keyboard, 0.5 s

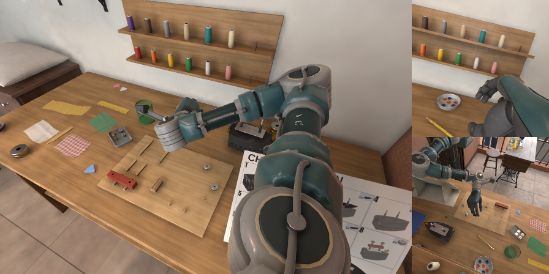R -81 437 554, -18 77 61, 49 -46 74, 44, tips 15 17 124, 24 76 125, 6 76 125, -10 40 66, -21 39 60. Base. Head -60 45. Camera 657, 0 71 71, 100 0 0

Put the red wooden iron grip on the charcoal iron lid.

> a104 f1 s53 k9 q2 j3
